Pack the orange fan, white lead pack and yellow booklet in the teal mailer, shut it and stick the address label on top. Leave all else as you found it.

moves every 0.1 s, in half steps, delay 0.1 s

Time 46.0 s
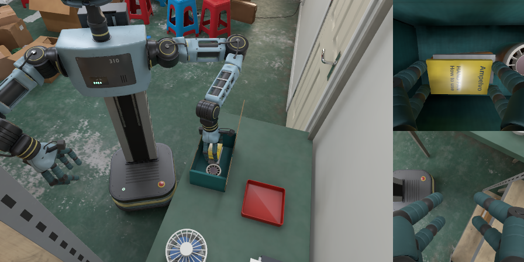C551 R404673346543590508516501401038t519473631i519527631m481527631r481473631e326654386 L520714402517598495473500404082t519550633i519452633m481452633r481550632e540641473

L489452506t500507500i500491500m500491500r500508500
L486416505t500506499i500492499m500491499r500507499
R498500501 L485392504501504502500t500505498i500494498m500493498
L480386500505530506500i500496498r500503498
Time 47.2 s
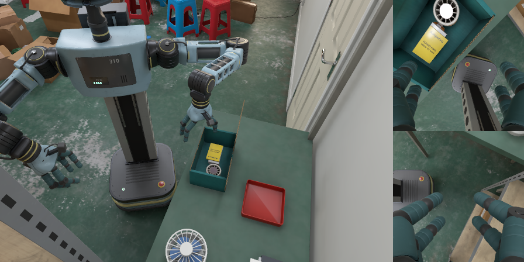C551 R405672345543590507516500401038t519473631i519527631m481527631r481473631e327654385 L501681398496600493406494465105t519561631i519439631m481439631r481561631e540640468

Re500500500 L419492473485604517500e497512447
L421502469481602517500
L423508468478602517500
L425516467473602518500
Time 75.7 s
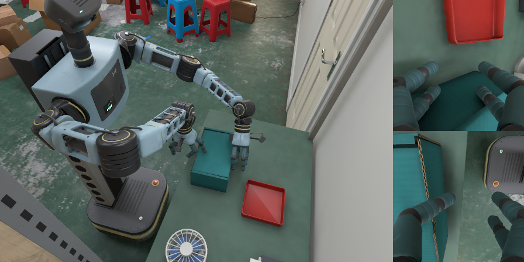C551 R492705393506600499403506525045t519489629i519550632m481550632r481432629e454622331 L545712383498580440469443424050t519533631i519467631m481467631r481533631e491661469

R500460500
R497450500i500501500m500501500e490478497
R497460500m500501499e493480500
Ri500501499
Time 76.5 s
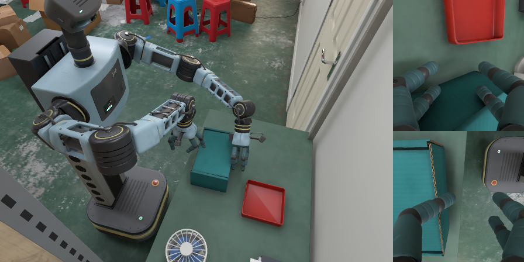C551 R492697393505600499403505525046t519489629i519551631m481551631r481437631e453618330 L545713383498580440469443424050t519533631i519467631m481467631r481533631e491661469

R498454501t500480502i500488500m500489500r500511500 L538444539500496500500t500488500i500512500m500512500r500488500
R498456501i500488500m500489500r500511500 L536420558t500488500i500512500m500512500r500488500
Ri500488500m500489500r500511500 L521410567499496498500t500497499i500505499m500505499r500495499
Ri500489500m500489500r500510500 L505408572t500491497i500515496m500515496r500485495
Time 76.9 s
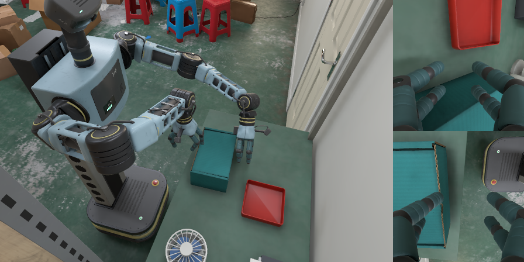C551 R492692393505600499403505525054t519472631i519542631m481543631r481446632e451617330 L550705388499580440470443424030t519523631i519476631m481476631r481524631e493657472

Ri500495500m500495500r500511500 L497414572500500500500t500497499i500505499m500505499r500495499
Ri500495500m500495500r500510500 L494442552t500490497i500514495m500514495r500485495
Rm500496500r500510500 Lt500503502i500497502m500497502r500503502
Rr500511500 Lt500497500i500506499m500506499r500494499
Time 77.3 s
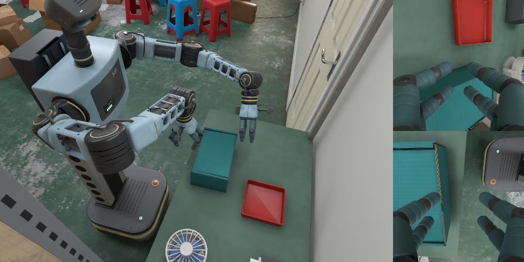C551 R492691393505600499403505525048t519469631i519533631m481535632r481458632e451616330 L551690400500580440470443424014t519516629i519486629m481486629r481514629e494652484

Rt500504499i500494499m500494499r500504499 L497498500t500504502i500493503m500493503r500508503
Rt500499500i500499500m500499500r500504500
Rt500499500r500503500
Ri500502500r500503500
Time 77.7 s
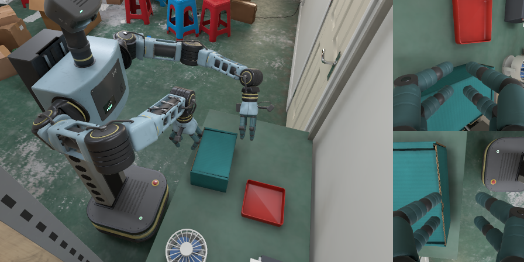C551 R492691393505600499403505525042t519471631i519529631m481530631r481466631e451616330 L551689401499580440470443424017t519518631i519484630m481484630r481516630e494652484

Rm500501500
R498498501
L496498501
hold
hold
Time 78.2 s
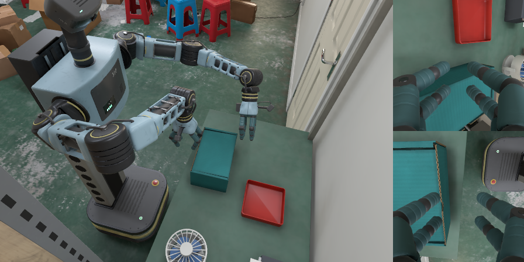C551 R492691393505600499403505525045t519469631i519531631m481531631r481469631e451616330 L551689401499580440470443424021t519519631i519481631m481481631r481519631e494652485

hold
R497500500 B500501499
B503504491
B509511476
B517519460
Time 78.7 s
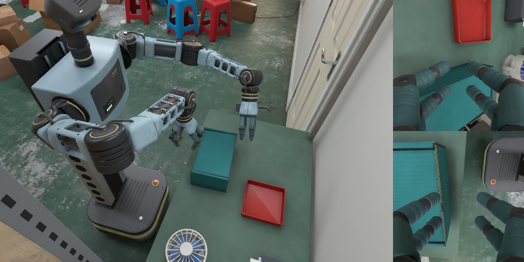C551 R492691392505600499403505526045t519469631i519531631m481531631r481469631e451616330 L550689400499580440469443424021t519519631i519481631m481481631r481519631e495652484

B522526447
B526530437
B528532432
B528532433
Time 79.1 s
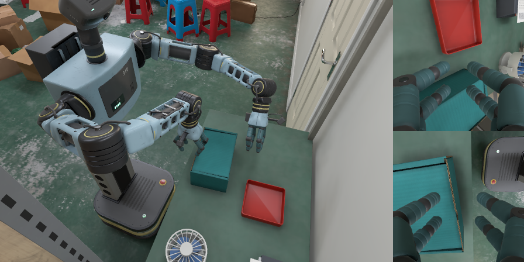C551 R498691386505600498408505540045t519469631i519531631m481531631r481469631e447617330 L557690384490580441458443429021t519519631i519481631m481481631r481519631e514652476

B526529438
B522524447
B516518461
B509511477
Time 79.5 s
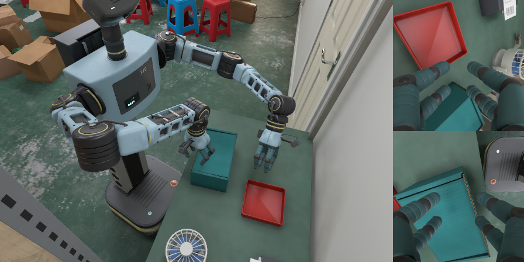C551 R503691376504600497417505556045t519469631i519531631m481531631r481469631e443616331 L560690364479580444446443438021t519519631i519481631m481481631r481519631e535652462

hold
hold
hold
hold
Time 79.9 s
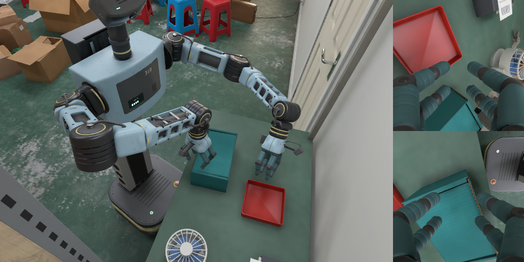C551 R503691374504600497420505559045t519469631i519531631m481531631r481469631e442616331 L560689359477580445443443441021t519519631i519481631m481481631r481519631e540652459

hold
hold
hold
hold
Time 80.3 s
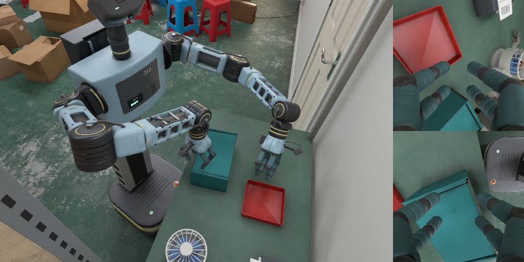C551 R503691374504600497420505559045t519469631i519531631m481531631r481469631e442616331 L560689359477580445443443441021t519519631i519481631m481481631r481519631e539652458

R509488483501518494500
R525478461500538490500
R547466429501564482500
R559458410503582475500e476488491
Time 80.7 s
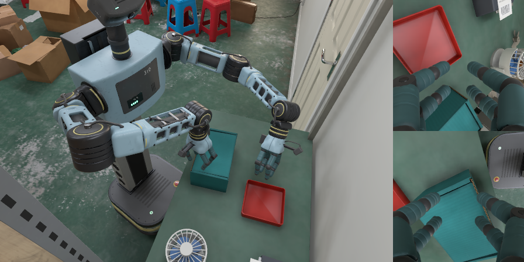C551 R505689371506600497426507567045t519469631i519531631m481531631r481469631e441616330 L560689359477580445443443441021t519519631i519481631m481481631r481519631e540652458

R568454395507594470500e477486493
R572452393510598467500
R573456389513598467500
R572460387516596465500
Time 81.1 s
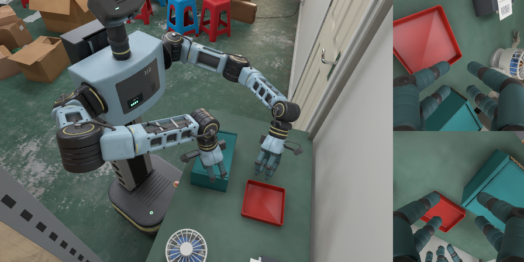C551 R517682354520598493473512595045t519469631i519531631m481531631r481469631e436614329 L560689359477580445443443441021t519519631i519481631m481481631r481519631e540652458

R573464384521596464500e499510496
R569470382524596462500e505512496
R565478377528594461500e508518497
R557488374530592460500e511528494
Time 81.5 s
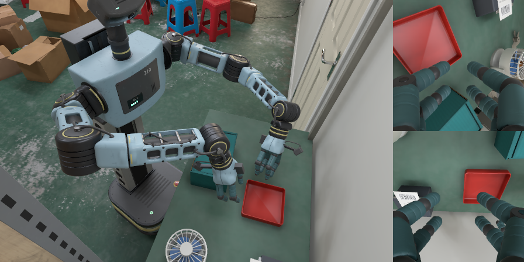C551 R531675333534593489533499594045t519469631i519531631m481531631r481469631e436616328 L560689359477580445443443441021t519519631i519481631m481481631r481519631e540652459

R545508370534590459500e504538489
R527530371538588458500e495548481
R503560382542584456500e478550471
R481584396546582455500e465552467
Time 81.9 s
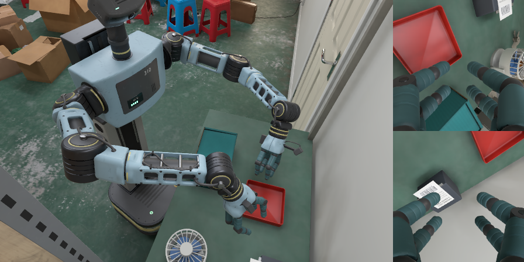C551 R540676310548586484574469560045t519469631i519531631m481531631r481469631e437621326 L560689359477580445443443441021t519519631i519481631m481481631r481519631e540652459

R464604414549580455500
R459612430552576456500
R471602452545564460500
R485582471535548471500
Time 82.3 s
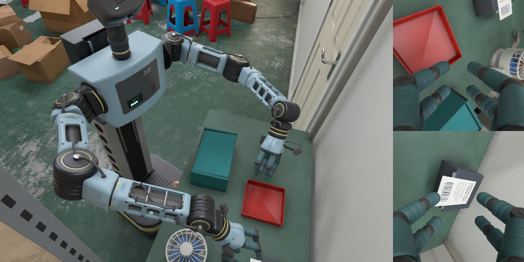C551 R536692293562576481578438506045t519469631i519531631m481531631r481469631e429630320 L560689359477580445443443441021t519519631i519481631m481481631r481519631e540652459

R496550488521528481500
R499524498
hold
hold
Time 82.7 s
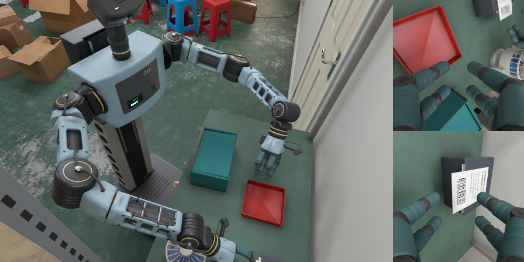C551 R535703288567571478567429478045t519469631i519531631m481531631r481469631e428636319 L560689359477580445443443441021t519519631i519481631m481481631r481519631e540652459

hold
hold
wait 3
R515514503t500505500i500495500m500495500r500505500 L494490522508486507500
R534532502 L490480543518472514500
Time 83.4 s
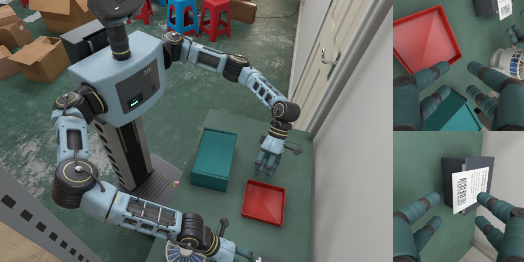C551 R535703288568571478567429478045t519469631i519531631m481531631r481469631e428636319 L560689359477580445443443441021t519519631i519481631m481481631r481519631e540652459

R543542500t500505500i500495500m500494500r500505500 L483468573529450521500
R538538496t500505500i500495500m500494500r500506500 L479460594538434526500
R522524499t500505500i500495500m500494500r500506500 L474456608542424528500
R507510500t500505500i500495500m500494500r500506500 L471454613542420528500
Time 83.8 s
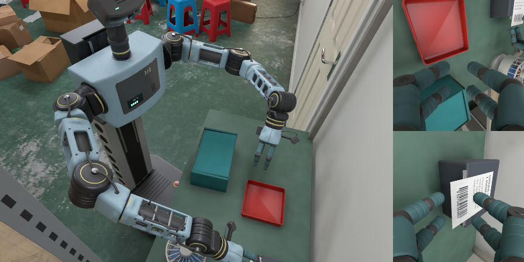C551 R541709288567571479567429478034t519475631i519526631m481525631r481474631e436643322 L558685370481586452468448421021t519519631i519481631m481481631r481519631e542649468

Rt500505500i500495500m500494500r500506500 L469458614542416526500
Rt500505500i500495500m500494500r500506500 L466464614540414522500
Rt500505500i500495500m500494500r500506500 L459472614539412518500
Rt500505500i500495500m500494500r500506500 L451482610538410516500
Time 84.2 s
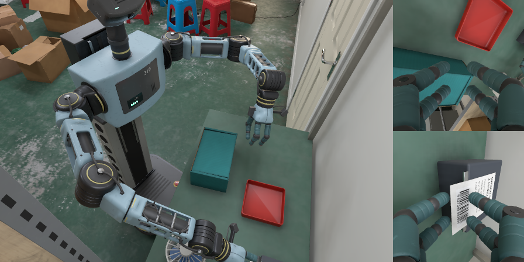C551 R543711287568571478567429478022t519482631i519520631m481518631r481481631e437645323 L553678390488593466520469407021t519519631i519481631m481481631r481519631e543643482

Rt500505500i500496500m500494500r500506500 L438496603537410512500
Rt500505500i500496500m500494500r500506500 L426512594534408509500
Rt500505500i500495500m500494500r500506500 L413528581532408503500
Rt500505500m500494500r500506500 L411538568530410500500
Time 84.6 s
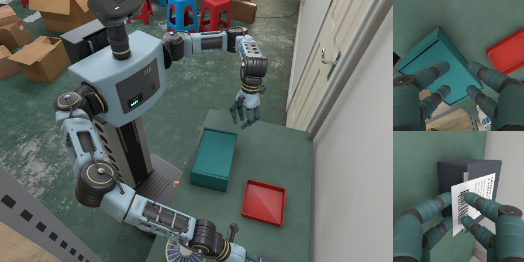C551 R543711287568571478567429478010t519488631i519515631m481511631r481488631e437645323 L543677409496598482569490428021t519519631i519481631m481481631r481519631e542640493

Rt500505500i500495500m500499499r500506499 L420538551526424498500
Rt500505500i500495500r500506499 L437532536519442498500e501496492
Rt500501499i500498499m500493497r500504498 L462520519512464499500
Rt500503498i500493497m500487495r500507497
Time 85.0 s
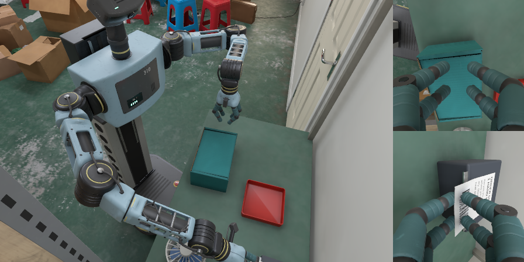C551 R542711287568570478567429478001t519493632i519511631m481511632r481492632e437645323 L530683419502600496595497468021t519519631i519481631m481481631r481519631e541640495

Rt500507496i500489494m500482493r500511494
Ri500488494m500483493r500513494
R495490504i500489495m500484493
R489478506i500491496e494478495
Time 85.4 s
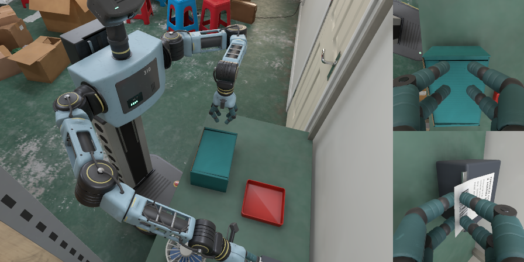C551 R543710287568570478567429479000t519494630i519508630m481508631r481493631e437645323 L528684420503600499597497475021t519519631i519481631m481481631r481519631e541639495

R479454509
R467426513 L495498504
R459396516
R458384524501500502500
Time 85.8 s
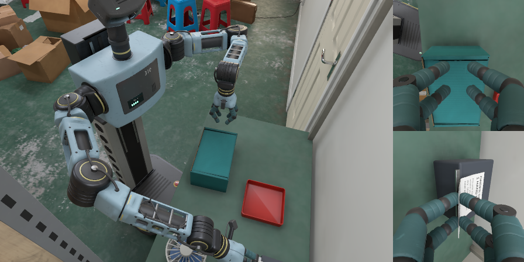C551 R540704288568570478567429478000t519495630i519507629m481507631r481495630e433638321 L528685420502600499597498475021t519519631i519481631m481481631r481519631e541639495

R463392554e450428493
R470410589e456436498
R476430617500498503500e464456499
R478444630500492503500e476470501
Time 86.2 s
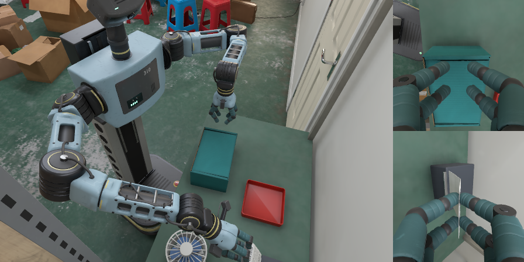C551 R534685296567571478567429478000t519495630i519507629m481507631r481495630e423626319 L527685420502600499597498475021t519519631i519481631m481481631r481519631e541639495

R481454633498472511500e485474504
R481460633499450518500e498478507
R481470633498432524500
R479480637500422523500
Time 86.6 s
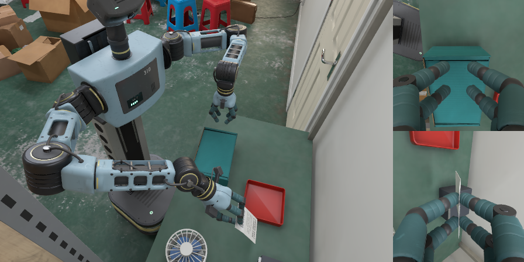C551 R531676319566574486573433489000t519495630i519507629m481507631r481495630e419621320 L527685420502600499597498475021t519519631i519481631m481481631r481519631e541639495

R480488639502416519500
R480490639504414515500
R480492639507414510500e535522503
R481494640508414504500e542524506
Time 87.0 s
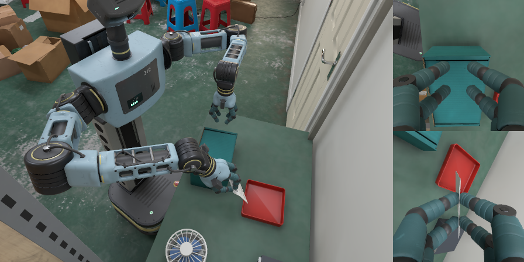C551 R527674344555582516578443526000t519495630i519507629m481507631r481495630e422622320 L528684420502600499597497475021t519519631i519481631m481481631r481519631e541639495

R481498640512414499500e549530508
R481500640514414495500
R481504640518416491500
R482510635520420487500
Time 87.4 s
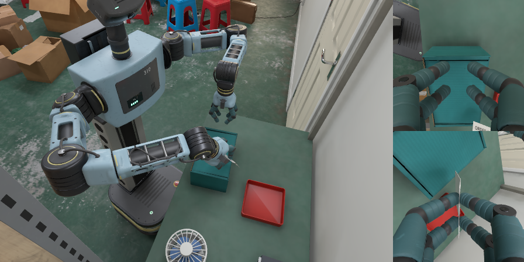C551 R524674369538581545556441559000t519495630i519507629m481507631r481495630e429626321 L528685420502600499597497475021t519519631i519481631m481481631r481519631e541639495

R484520611519432485500
R489526581517450487500
R492520546511470492500
hold
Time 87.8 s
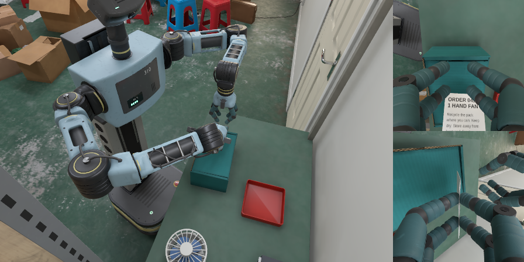C551 R521677389520573565523432569000t519495630i519507629m481507631r481495630e439636324 L528685420502600499597497475021t519519631i519481631m481481631r481519631e541639495

hold
hold
hold
hold
